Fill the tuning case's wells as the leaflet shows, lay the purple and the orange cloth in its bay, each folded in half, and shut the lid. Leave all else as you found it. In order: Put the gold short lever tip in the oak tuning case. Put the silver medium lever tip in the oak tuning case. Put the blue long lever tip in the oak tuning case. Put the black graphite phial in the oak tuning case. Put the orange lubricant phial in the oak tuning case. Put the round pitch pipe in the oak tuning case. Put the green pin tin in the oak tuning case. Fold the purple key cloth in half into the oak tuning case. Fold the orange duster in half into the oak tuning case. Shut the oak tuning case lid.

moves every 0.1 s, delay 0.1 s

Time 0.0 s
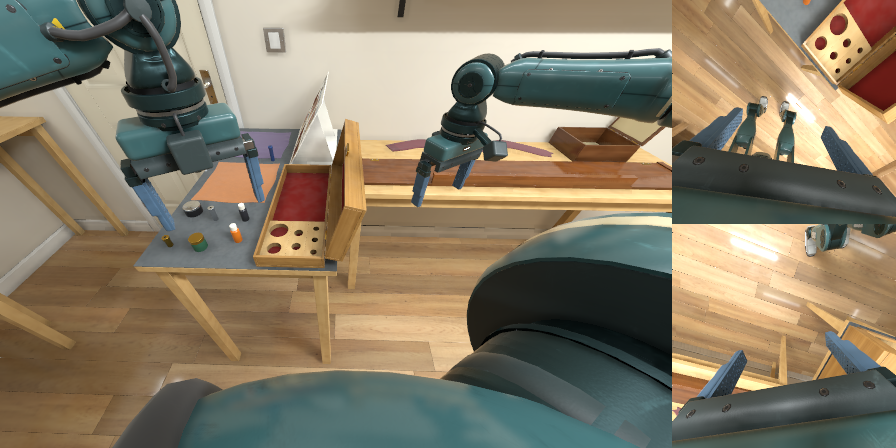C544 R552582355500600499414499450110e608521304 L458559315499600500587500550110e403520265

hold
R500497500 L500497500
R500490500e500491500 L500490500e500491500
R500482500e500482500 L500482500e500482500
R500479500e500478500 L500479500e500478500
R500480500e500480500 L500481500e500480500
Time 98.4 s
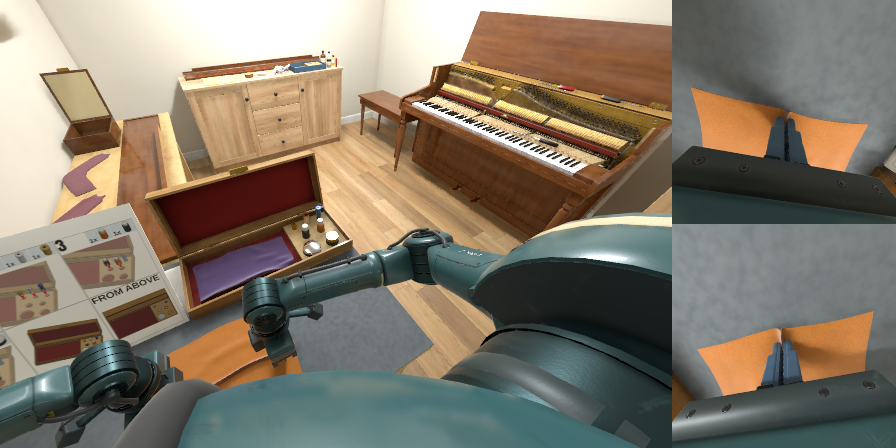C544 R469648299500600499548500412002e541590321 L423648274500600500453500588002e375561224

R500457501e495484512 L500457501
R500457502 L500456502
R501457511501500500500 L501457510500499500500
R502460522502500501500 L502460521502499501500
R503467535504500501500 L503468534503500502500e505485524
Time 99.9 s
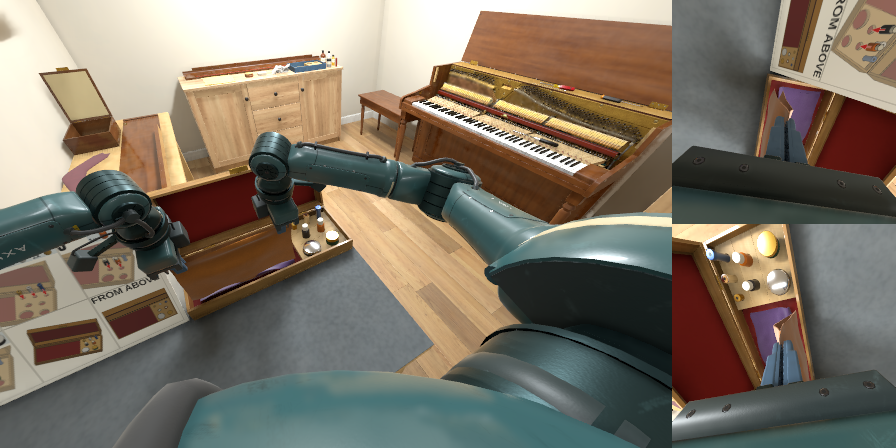C544 R463604357486596524548528417002e543565335 L418605330486596524452472583002e387544253

R472501548510500505500 L470502548510500506500
R475504544508500504500 L472505544508500505500
R478507539506500503500 L475507538505500503500
R481509533 L478510532503500502500
R484511527 L481511526
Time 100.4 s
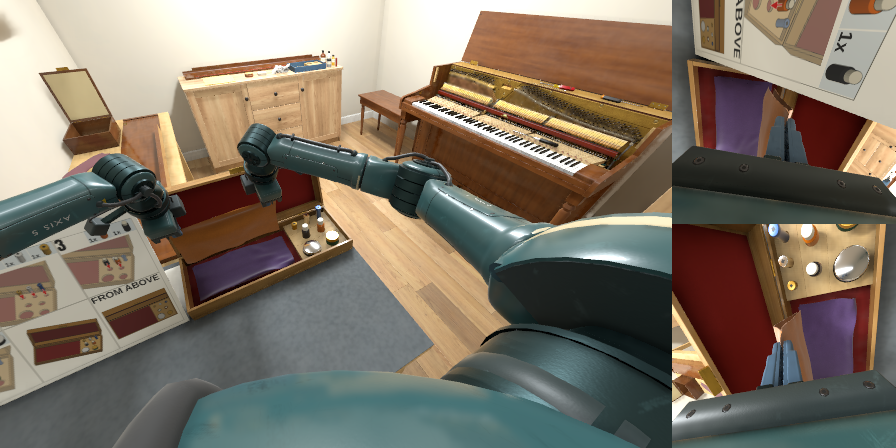C544 R450606381479591536546542421002e529563333 L404606354480591536454459579002e397548263

R491508516 L488508515
hold
L498501499
hold
hold
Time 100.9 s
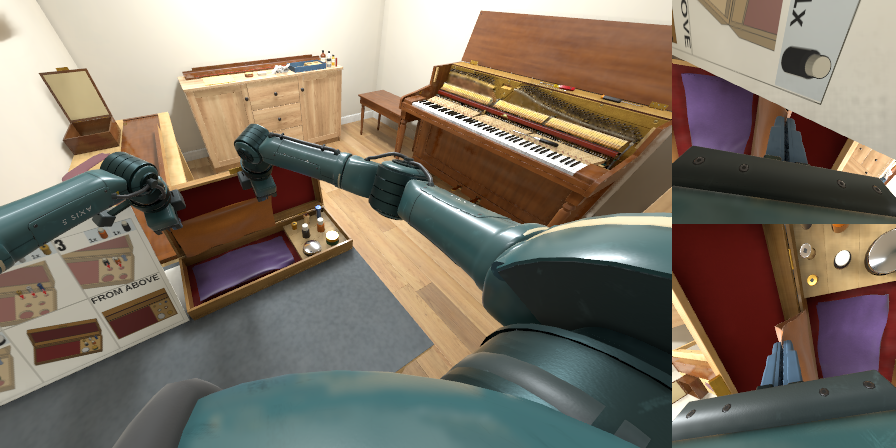C544 R446609386479591537545542422002e525562332 L401609360480591537455458578002e401549266

hold
hold
hold
hold
hold
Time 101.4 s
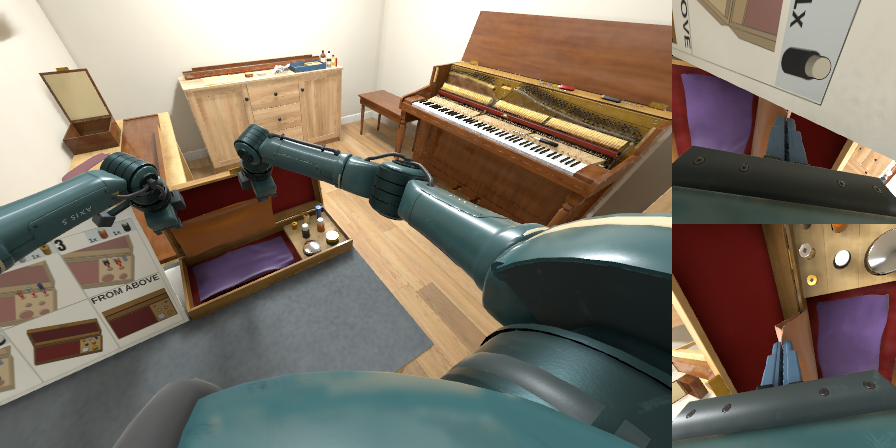C544 R446609386479591537545542422002e525562332 L401609360480591537455458578002e401549266

hold
hold
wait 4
R502513496502500501500 L500514495501500502500
R505525491503500502500e514513500 L503526490503500502500
R509530485503500502500 L507530484503500502500
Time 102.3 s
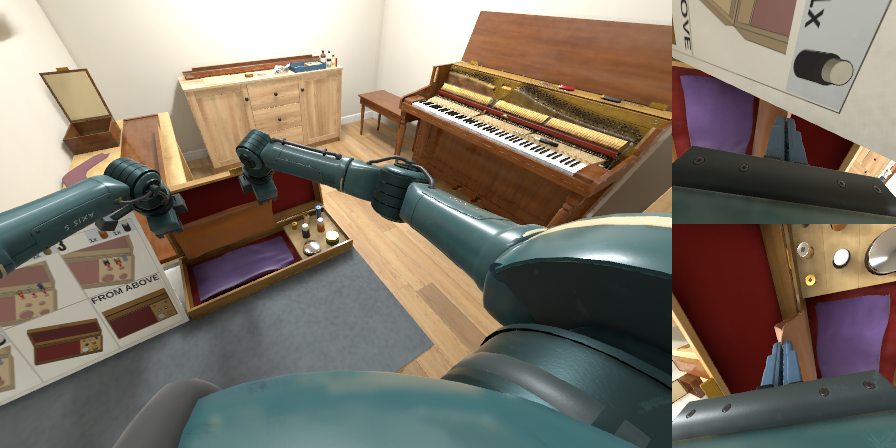C544 R447614385477589539545545423002e528565332 L402614358478589539455455578002e399552264

R511528480503500501500 L509527480503500502500
R513527477503500501500 L512527477
R513525477502500501500 L512526476502500501500
R513525477502500501500 L512526476502500502500
R513525477502500501500 L512525476502500502500e493507491
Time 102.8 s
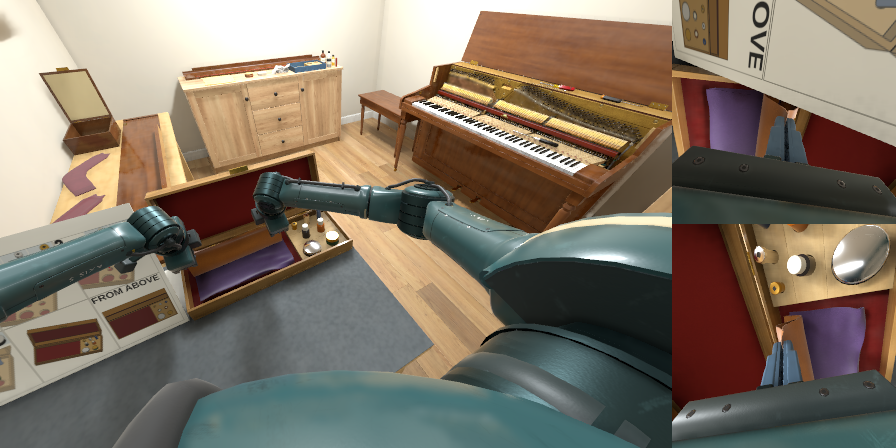C544 R454628373475587543544550425002e540574330 L408628347475587543457450575002e393557257

R514525477502500502500 L513525476502500501500e494509491
R514525477502500502500 L513524477502500501500
R513524477502500501500 L513525476502500501500
R512522478502500501500 L512523478502499502500
R508514486 L508514486
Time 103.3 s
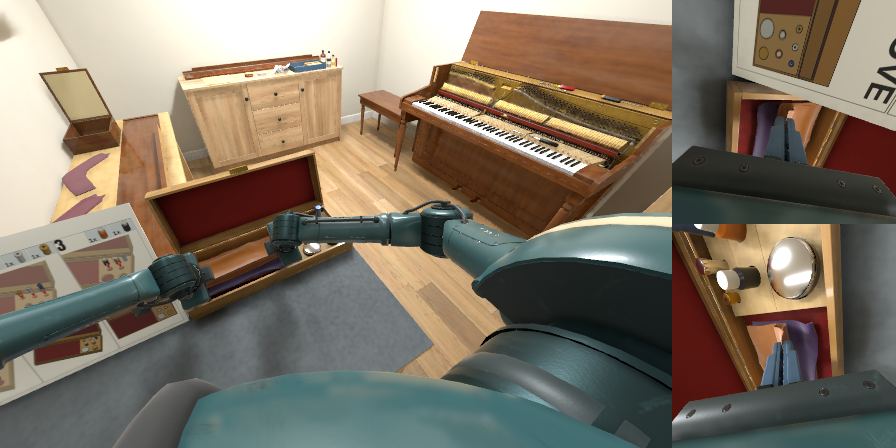C544 R461641361473584546542554427002e549582326 L415641334473584547458446573002e391564252

R503505496501500500500
hold
hold
R500500500
R500500500500500500514 L500500500500500500514
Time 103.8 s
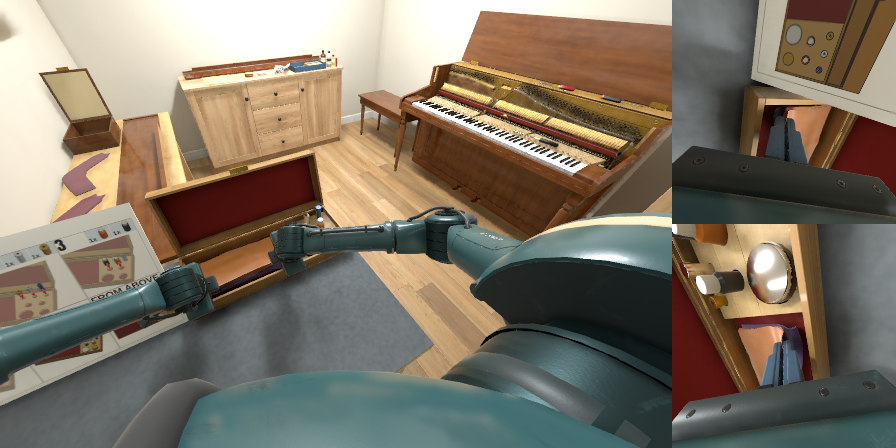C544 R461642359473584547542555428002e550583326 L416642333473584547458446573002e391565252

hold
hold
L500500500
R501497498 L501498499
R504487493 L502493496
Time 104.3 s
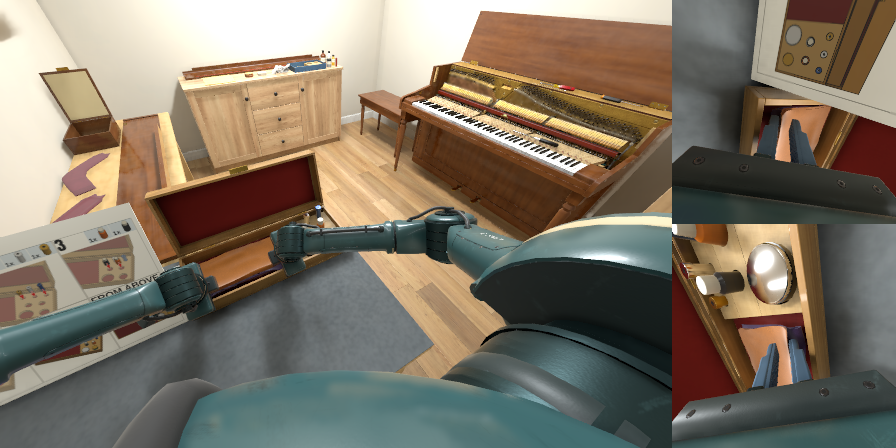C544 R462642359473584547542554428016e550583326 L416642333473584547458446573016e391565251

R505475491 L503487494
R504465493 L504483493
R501458497499499499500e502481510 L504481494
R497455502499494494500 L503477496
R491454507500487489500 L501474497
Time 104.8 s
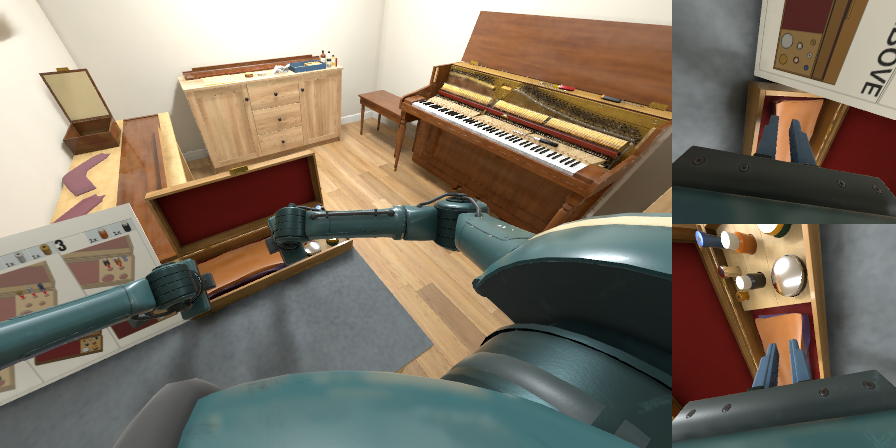C544 R463623357474585546547553429016e552575330 L418633330473584547458446573016e387560250

R486457511499480483500 L500472497499500499500
R484459513499476479500 L500472494497500498500
R484461514499474477500 L501476486495500497500
R484461515499474477500 L503480479493500496500
R484461516500473478500 L502484473490500495500
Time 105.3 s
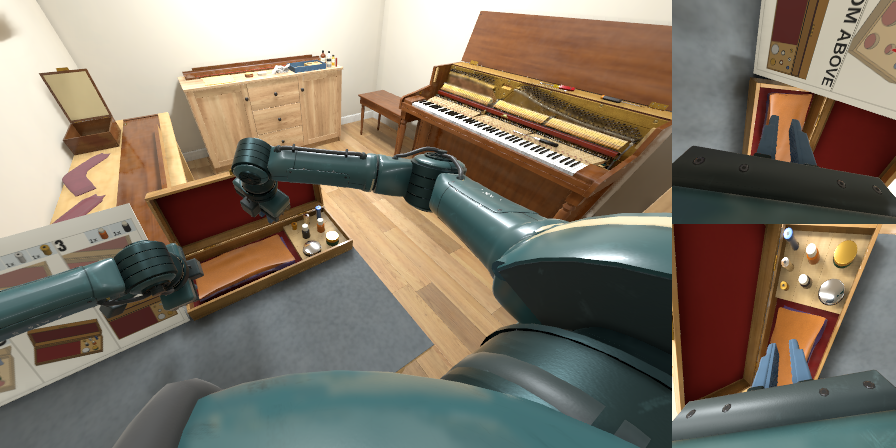C544 R455600364490593536588526459016e535557336 L418619323476588541456453576016e383552246

R483463517502472480500 L502486471489500494500
R482467522506471484500 L503488469489500493500
R480473526509469490500 L503488469489500493500
R480479530512468496500 L503488469488500493500
R480484531514468500500 L503488470488500494500e492488487
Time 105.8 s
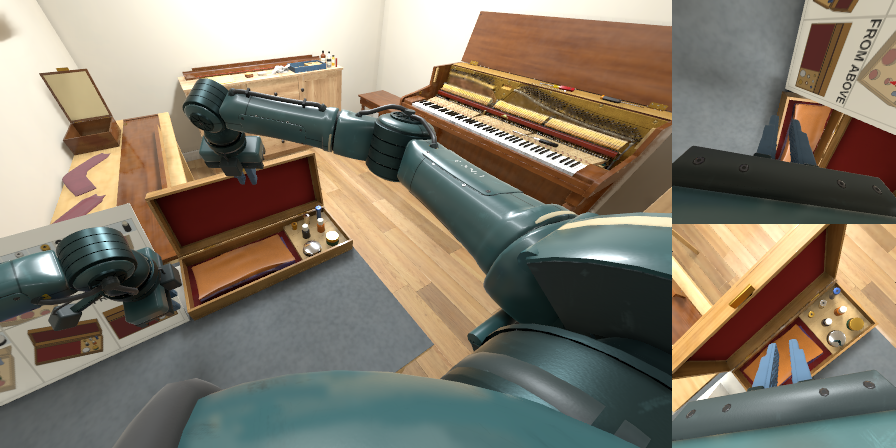C544 R445585374493591542600503509016e522545335 L420612308487596524452472583016e379548240

R480487531514469502500 L503487470489500494500
R482489527512473503500 L503487469488499494500
R487494519508485502500 L503487469488499493500
R493499511503495501500 L503488473490500494500
L501493485494500497500
